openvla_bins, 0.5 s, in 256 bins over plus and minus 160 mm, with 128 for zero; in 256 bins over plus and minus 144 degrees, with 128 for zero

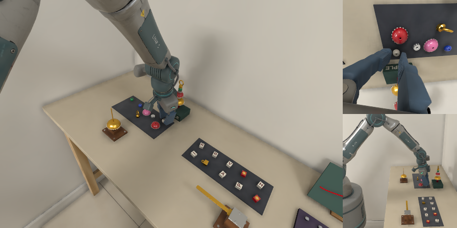R -27 7 701, -1 56 83, -51 -71 48, 22. Camera 503, 10 -74 -66

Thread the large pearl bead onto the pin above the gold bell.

129 134 134 128 128 128 59
